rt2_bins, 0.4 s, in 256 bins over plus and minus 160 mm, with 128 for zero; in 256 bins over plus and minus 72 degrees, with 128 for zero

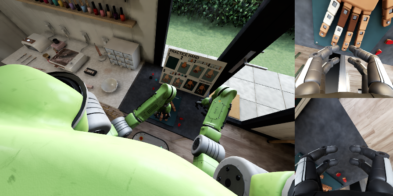R 475 -260 58, 0 1 -100, -59 -81 0, 25, tips 18 -21 130, 18 20 130, -18 20 131, -18 -20 130. L 316 6 68, -21 -7 -98, 28 -96 1, 22, tips 19 19 147, 18 -19 147, -18 -19 146, -18 19 146. Base. Camera 90 23 765, 41 17 -90, 38 -93 0

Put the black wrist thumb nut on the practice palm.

0 119 152 126 131 129 51 205 128 128 128 128 128 128 128 128 128 128 128 128 179 149 128 130 125 208 187 128 132 128 128 124 128 128 125 128 128 132 128 128 128 128
